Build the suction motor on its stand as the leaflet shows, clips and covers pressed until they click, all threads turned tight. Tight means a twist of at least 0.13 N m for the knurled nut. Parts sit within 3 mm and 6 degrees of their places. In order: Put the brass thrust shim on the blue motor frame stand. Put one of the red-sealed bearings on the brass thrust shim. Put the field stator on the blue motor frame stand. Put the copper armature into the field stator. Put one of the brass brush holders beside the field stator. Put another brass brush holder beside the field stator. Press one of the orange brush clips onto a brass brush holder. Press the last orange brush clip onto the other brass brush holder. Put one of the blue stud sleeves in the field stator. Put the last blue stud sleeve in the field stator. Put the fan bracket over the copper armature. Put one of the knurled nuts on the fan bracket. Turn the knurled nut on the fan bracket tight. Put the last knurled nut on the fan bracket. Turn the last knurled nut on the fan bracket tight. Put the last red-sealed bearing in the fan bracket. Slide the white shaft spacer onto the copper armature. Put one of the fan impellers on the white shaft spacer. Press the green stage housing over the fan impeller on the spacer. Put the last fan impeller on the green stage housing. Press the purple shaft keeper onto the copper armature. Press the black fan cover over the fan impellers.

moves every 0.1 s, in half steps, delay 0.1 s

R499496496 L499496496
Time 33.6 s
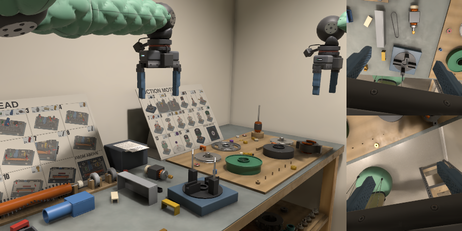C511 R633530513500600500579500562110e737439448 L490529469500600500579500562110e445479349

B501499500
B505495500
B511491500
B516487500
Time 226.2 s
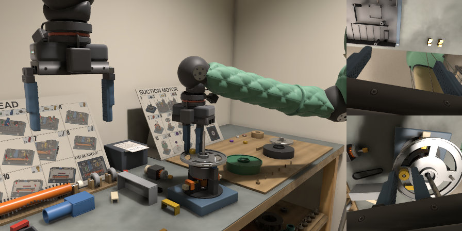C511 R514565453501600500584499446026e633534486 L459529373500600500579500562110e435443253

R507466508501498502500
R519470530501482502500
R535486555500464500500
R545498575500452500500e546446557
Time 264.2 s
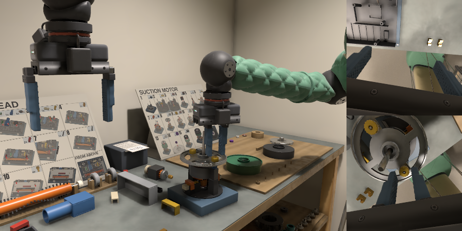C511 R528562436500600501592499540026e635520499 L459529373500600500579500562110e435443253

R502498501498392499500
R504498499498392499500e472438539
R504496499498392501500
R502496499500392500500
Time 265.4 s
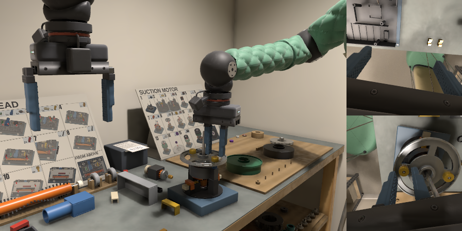C511 R528562436500600501409500541026e620486518 L459529373500600500579500562110e435443253

R502496501500390500500
R504496499500392500500
R504496499498392499500
R502496499499394498500
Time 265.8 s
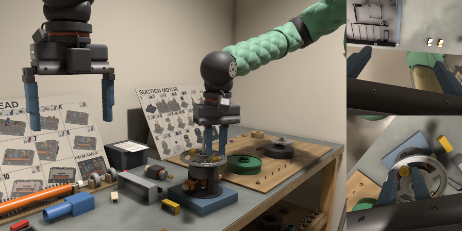C511 R528562436500600501407501463026e614474522 L459529373500600500579500562110e435443253

R502498501500394500500
R502498499498390501500e459440503
R504496499498392501500
R502496499500392500500
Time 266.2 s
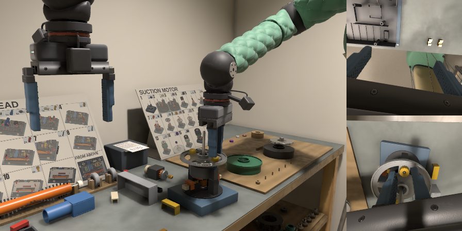C511 R528562436500600500459501409026e607462523 L459529373500600500579500562110e435443253

R504498499500392500500
R504496499499396498500
R504496501500422500500
R502498499500464500500
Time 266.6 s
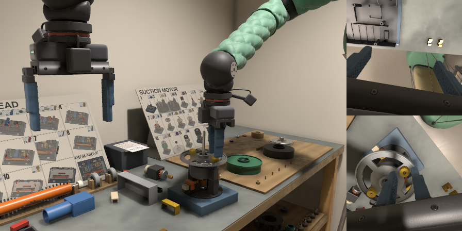C511 R528562436501600501535500406026e599450523 L459529373500600500579500562110e435443253

hold
hold
R504506501500500500500
R504514501
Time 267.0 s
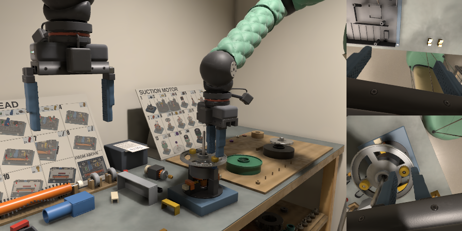C511 R528562436501600501549500413026e598448522 L459529373500600500579500562110e435443253

R504514499
R502508499
hold
R504500499
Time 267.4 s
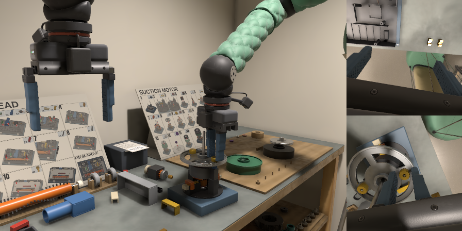C511 R528565436501600501550500413026e597450522 L459529373500600500579500562110e435443253

R504498499500500500474
hold
hold
hold
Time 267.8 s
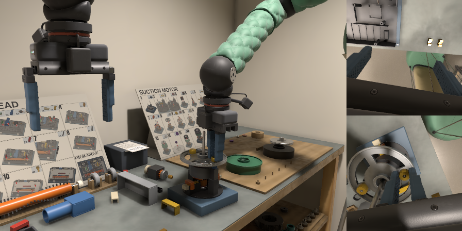C511 R528565436501600501550500413017e597450522 L459529373500600500579500562110e435443253

R502498499500508500500
R502498499501546502500
R502498499501588502500
R504498499501612502500
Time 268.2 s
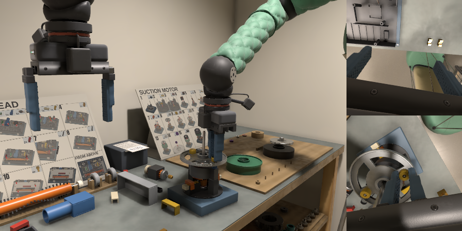C511 R528565436501600501530500405017e599452522 L459529373500600500579500562110e435443253

R502498499501616502500
R502498499501616502500
R502498499500616500500e532558495
R502498499501614502500
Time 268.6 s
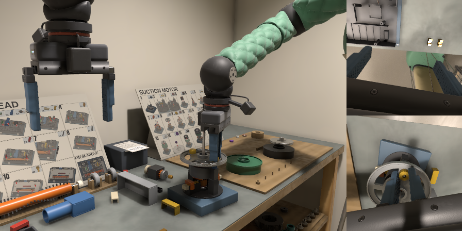C511 R528565436501600501449501414017e607465523 L459529373500600500579500562110e435443253

R502498499501614502500
R502498501500614500500
R502498501500614500500
R502498501501614502500
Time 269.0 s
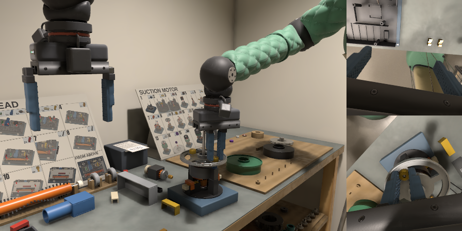C511 R528565436501600500402501480017e615478521 L459529372500600500579500562110e435443253

R504498501501614502500e525556480
R504498501501614502500
R504498501500614500500
R504498501500614500500
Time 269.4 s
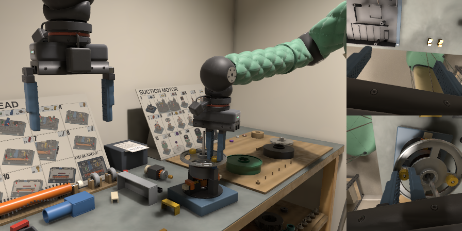C511 R527565436500600500419500558017e622490517 L459529373500600500579500562110e435443253

R504498501500616500500
R504498501502614499500
R504498501502616499500e519560465
R504498499500614500500
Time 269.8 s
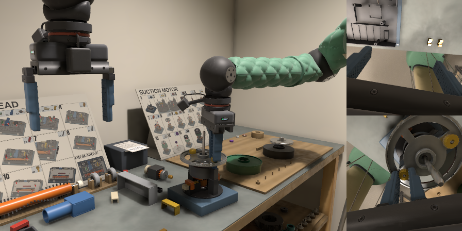C511 R527565436500600500489500599017e629504511 L459529372500600500579500562110e435443253

R504498499500616500500
R504498499500616500500e520564453
R504498499501616502500
R504498499501616502500
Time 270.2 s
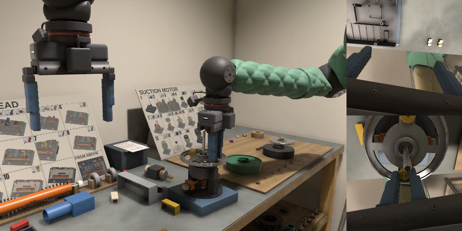C511 R528565436501600500565499576018e635517502 L459529373500600500579500562110e435443253

R504498501500610500500e513562446
R502498501502570499500
R502500501502526499500
hold
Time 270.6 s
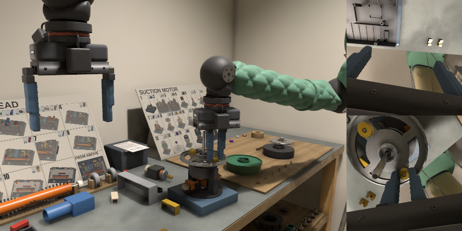C511 R528565436501600500597499523017e639528492 L459529372500600500579500562110e435443253

hold
R504500501500532500500
R504500501500566500500
R504500499502580499500e502532464
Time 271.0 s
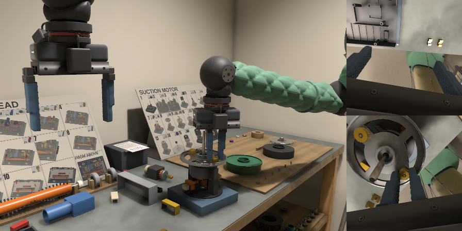C511 R528565436501600500600499508018e639530491 L459529373500600500579500562110e435443253

R504500499502576501500e494510487
R504500499501548502500
R504498499500518500500
hold
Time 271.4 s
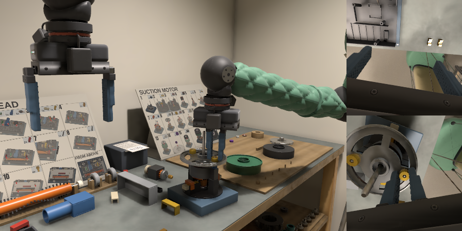C511 R528565437500600500594500465017e641534486 L459529373500600500579500562110e435443253

hold
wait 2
R503498497500500500510
R503498497500500500508
hold
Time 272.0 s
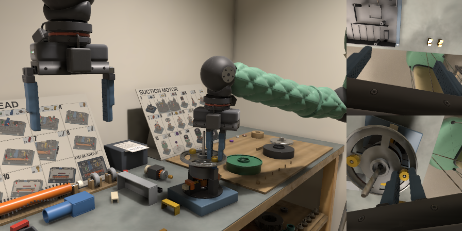C511 R528565436500600501593500464023e641535486 L459529373500600500579500562110e435443253

R502498499
hold
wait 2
R502480499
R504462501e484484517
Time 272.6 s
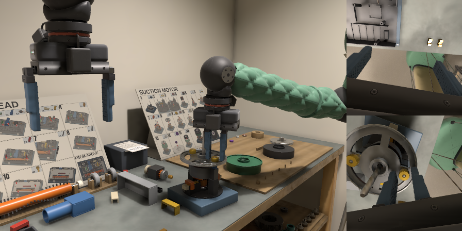C511 R528565436500600501593500464025e641535486 L459529373500600500579500562110e435443253

R510444512e482454547
R517438530e494442558
R532456561500498500500e528448552
R545488585e562460540
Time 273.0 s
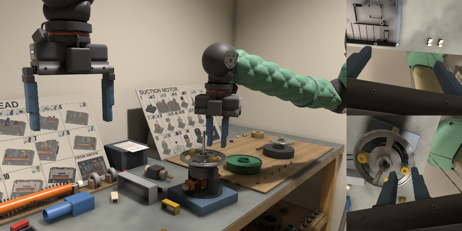C511 R529555439500600501593500464025e639527493 L459529372500600500579500562110e435443253

R554506599498498501500e579460535
R554510599498498501503
R553514597500498500500
R551514598
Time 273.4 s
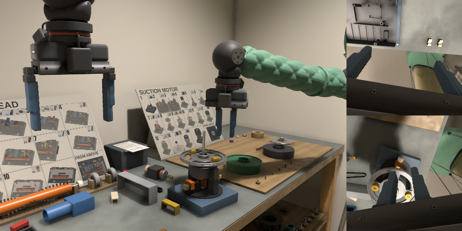C511 R538555458500600500594500466025e656519501 L459529373500600500579500562110e435443253

R552516599500498500500e570456519
R552514601e568454518
R552514601500498500500e563458515
R552516599e555464511
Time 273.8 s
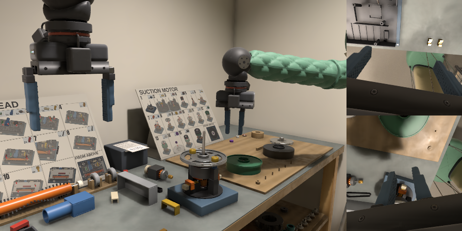C511 R549558479500600500595500467028e672510505 L459529372500600500579500562110e435443252

R550514600500498500500e550466508
R545512599502498501500e542466507
R546514601502498501500e538466508
R544514602500498500500
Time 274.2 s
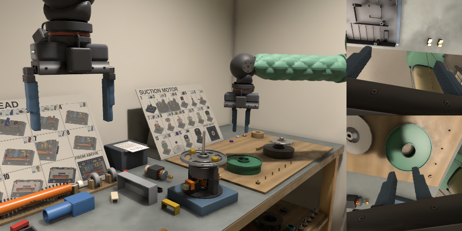C511 R559562501500600500595500469028e685502507 L459529373500600500579500562110e435443252

R543514604500498500500
R540514603500498500503
R540516603
R539516605501498502500
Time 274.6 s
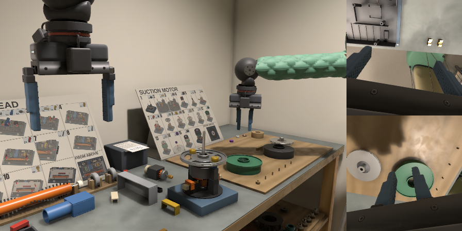C511 R567565522500600500595500470031e692496508 L459529373500600500579500562110e435443252

R537514606501496502500
R538514608e493486510
R535514605502498499500e485488513
R531512606502498499500
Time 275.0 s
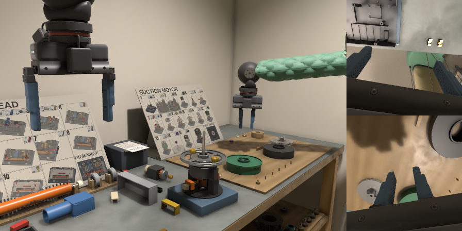C511 R574569545500600499596500472031e694492509 L459529373500600500579500562110e435443252

R528514604
R529514608
R529514608502498499500
R526514605500496500503
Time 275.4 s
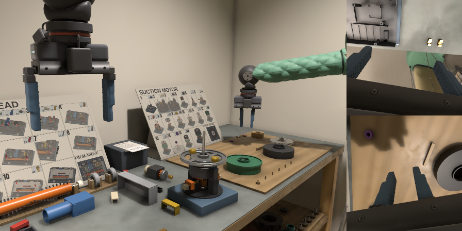C511 R580573568500600500596500473031e690491511 L459529373500600500579500562110e435443252

R525514607
R526512605502498501500e441500519
R526512605
R527512607
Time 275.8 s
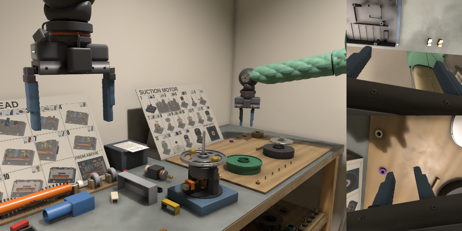C511 R585576590500600499597500475034e682491513 L459529373500600500579500562110e435443252

R522512596502498499500
R520510582
R514516554
R507522525
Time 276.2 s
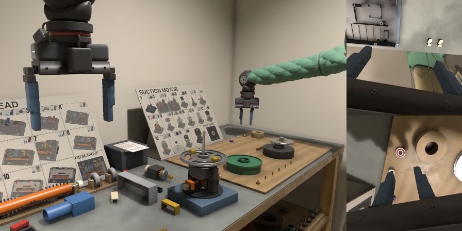C511 R590579611500600499597500476034e669491517 L459529373500600500579500562110e435442252

R504514505
R502502499
hold
hold
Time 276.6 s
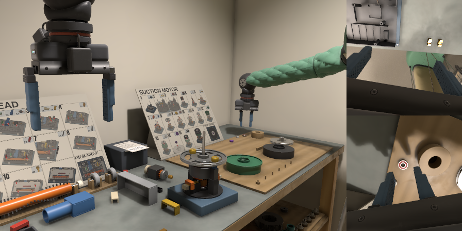C511 R591583614500600500597500476034e665492517 L459529373500600500579500562110e435442252

hold
hold
R499498498
hold
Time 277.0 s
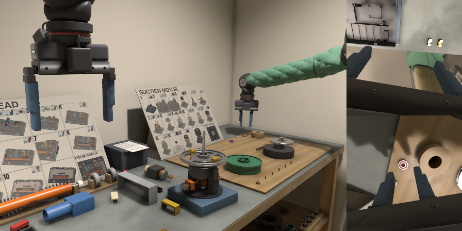C511 R591583614500600500597500476034e665492517 L459529373500600500579500562110e435442252

hold
R501496498
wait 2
R499512498
R499528498
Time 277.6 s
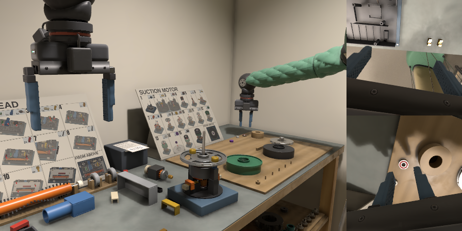C511 R590583614500600500597500476034e665492517 L459529373500600500579500562110e435442252

R499542498
R501544498
R501536498
R503522497
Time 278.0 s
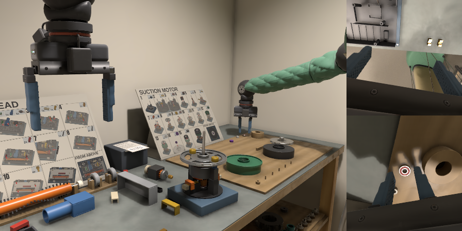C511 R590592614500600500597500476034e660496516 L459529373500600500579500562110e435442252

R501508498
hold
hold
R502498499500498500466
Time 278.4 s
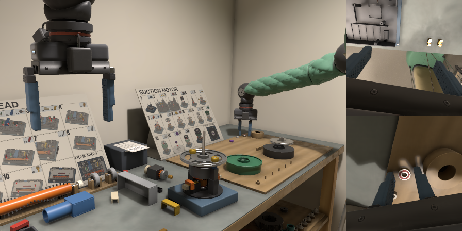C511 R590594614500600500597500476034e659497515 L459529373500600500579500562110e435442252

hold
R501498498500500500500
hold
hold
hold
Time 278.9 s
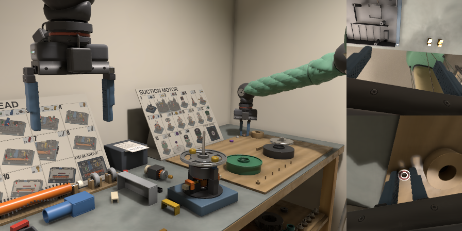C511 R590594614500600500597500476021e658497515 L459529373500600500579500562110e435442252

hold
hold
R504496499
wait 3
R501480498e487490506
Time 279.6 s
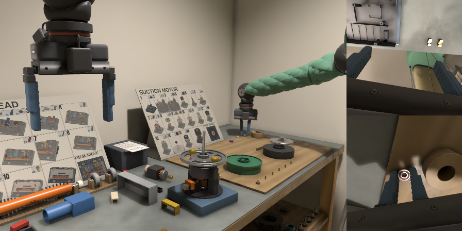C511 R590594614500600500597500476021e658497515 L459529373500600500579500562110e435442252

R500462494
R494444481
R489440462
R477446434
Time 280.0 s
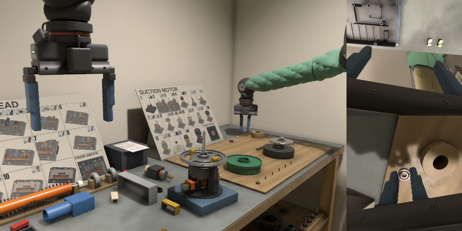C511 R589586612500600500597500476021e664494516 L459529373500600500579500562110e435442252

R466456412
R459464402e533498492
R458466400e526498495
R457466396e521500494
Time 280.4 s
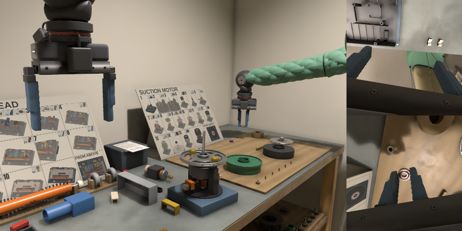C511 R582578594500600501597500476021e676492515 L459529373500600500579500562110e435442252

R460468397e515504494
R460468397e508506493
R460468397e503508495
R460468399e497508497
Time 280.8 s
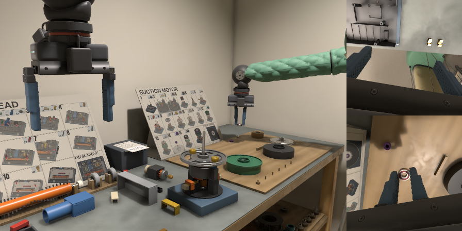C511 R573571573500600501597500476021e683492513 L459529373500600500579500562110e435443252

R458468398e493508498
R458468400
R458466400
R460466397
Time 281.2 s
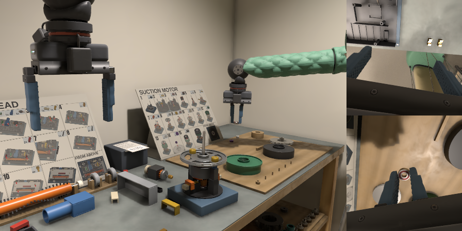C511 R565565552500600500597500476021e684492512 L459529373500600500579500562110e435442252

R460468399
R461468403
R461466401e468514503
R460466397e463516502
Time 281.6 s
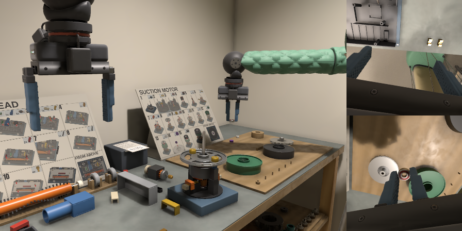C511 R556558531500600500597500476021e682495511 L459529373500600500579500562110e435443252

R460466399e459518502
R461470401e454522499
R460468399e448524499
R463468402e446524499
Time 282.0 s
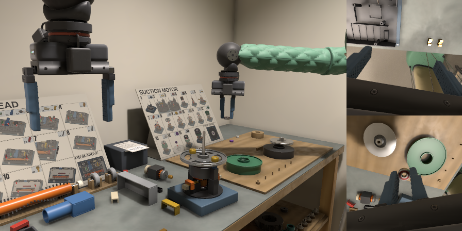C511 R547552509500600500597500476021e675498512 L459529373500600500579500562110e435443252

R463466400e441526496
R462468399e434528496
R463468400e429526493
R461468403e425526493
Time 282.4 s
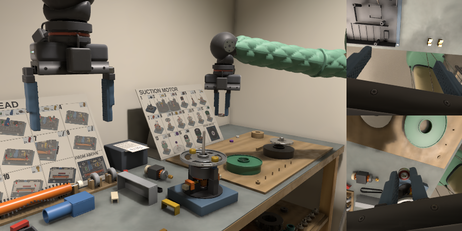C511 R539545488500600500597500476021e664503511 L459529373500600500579500562110e435443252

R459466403e421520494
R460468399e415496508
R462466399e410470520
R463466402e408466519
